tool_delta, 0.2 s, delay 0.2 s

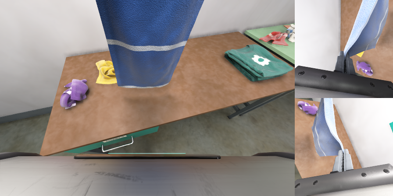R 154 -35 330, -50 64 59, 1 -67 74, 3. L -107 -36 333, 0 74 67, -1 67 -74, 3. Base. Head 0 58. Camera 1339, 0 85 53, 100 0 0

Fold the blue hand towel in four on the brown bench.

R500500500500500500498 L500500500500500500497 B502500489 E500500
